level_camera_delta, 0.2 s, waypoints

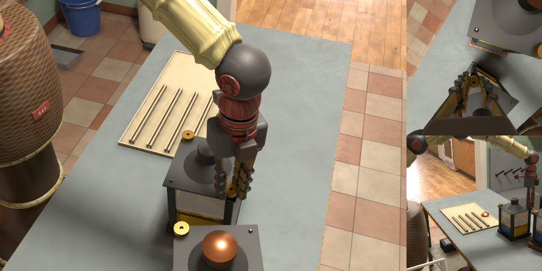R 67 684 516, 0 100 -1, -93 0 -36, 23. Base. Camera 881, 2 72 69, 100 -2 0

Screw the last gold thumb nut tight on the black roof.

R501500499501555499477 B501500500
